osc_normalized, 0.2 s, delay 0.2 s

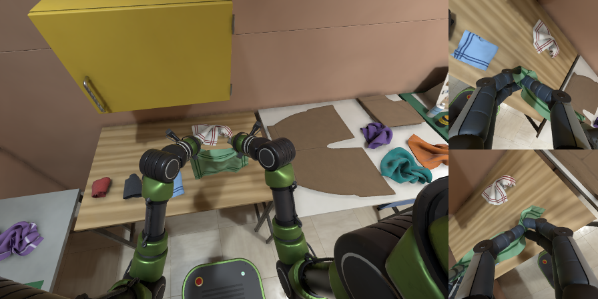R 513 -133 1073, 53 -3 -85, -49 -82 -28, 0, tips 0 -7 142, 12 8 144, -12 9 144. L 523 45 1075, 53 -2 -85, 48 -82 32, 0, tips 0 5 143, 12 -6 145, -12 -6 145. Base. Head -9 54. Camera 104 -11 1654, 57 -9 -81, -15 -99 0

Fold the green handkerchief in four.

[-0.095, 0.001, -0.043, -0.005, 0.059, 0.000, 1.00, 0.000, 0.000, 0.000, 0.000, 0.000, 0.000, 0.000, 0.000, 0.000, -0.093, 0.007, -0.044, -0.005, 0.059, 0.000, 1.00, 0.000, 0.000, 0.000, 0.000, 0.000, 0.000, 0.000, 0.000, 0.000, 0.000, 0.000, 0.000, 0.000, 0.000]
